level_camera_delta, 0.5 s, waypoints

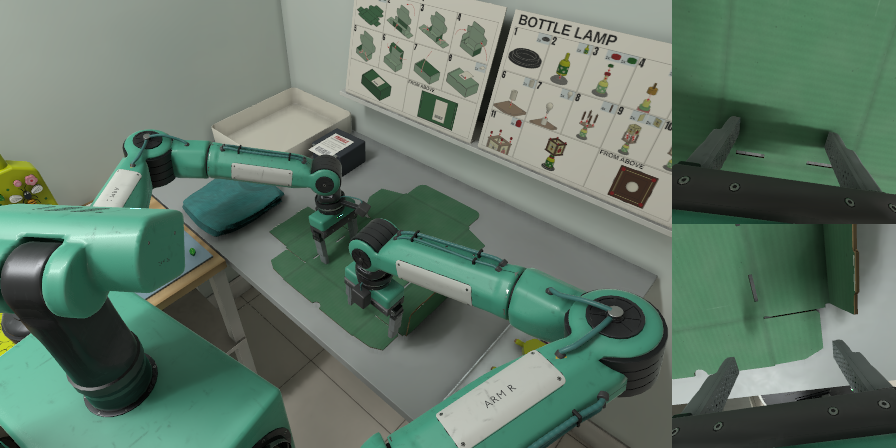R 32 777 576, -3 100 5, 70 5 -72, 100. L -35 822 812, 10 99 -10, -71 0 -70, 91. Base. Camera 837, -4 67 74, 100 5 0

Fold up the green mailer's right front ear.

R501514501499500500500 L500515499500500499499 B500500500
